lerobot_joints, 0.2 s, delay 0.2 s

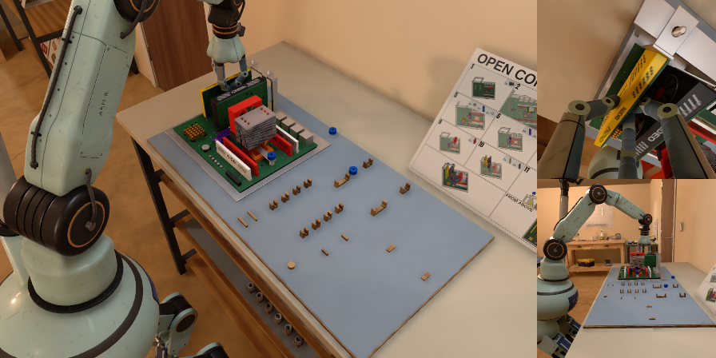R joints -26 27 83 -1 62 116, 467 253 99, -5 5 -100, 1 -100 -5, 7, tips 0 -18 146, 7 7 142, -3 6 145. Torso joints 209. Base. Camera -37 -581 726, 42 56 -71, 78 -63 -4
{"j1.pos": -26.4, "j2.pos": 26.5, "j3.pos": 83.4, "j4.pos": -0.6, "j5.pos": 62.2, "j6.pos": 115.7, "grip.pos": 5, "thumb_x.pos": 0.0, "thumb_y.pos": -18.0, "thumb_z.pos": 146.1, "index_x.pos": 6.6, "index_y.pos": 6.8, "index_z.pos": 142.0, "middle_x.pos": -2.9, "middle_y.pos": 6.3, "middle_z.pos": 145.5, "t1.pos": 208.5, "forward.pos": 0.0, "left.pos": 0.0, "turn_left.pos": 0.0}

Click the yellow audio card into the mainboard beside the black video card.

{"j1.pos": -26.3, "j2.pos": 27.7, "j3.pos": 83.7, "j4.pos": -0.6, "j5.pos": 61.0, "j6.pos": 115.6, "grip.pos": 6, "thumb_x.pos": 0.0, "thumb_y.pos": 4.4, "thumb_z.pos": 134.4, "index_x.pos": -9.2, "index_y.pos": -5.9, "index_z.pos": 130.1, "middle_x.pos": 18.8, "middle_y.pos": -10.7, "middle_z.pos": 126.3, "t1.pos": 208.2, "forward.pos": 0.0, "left.pos": 0.2, "turn_left.pos": 0.0}
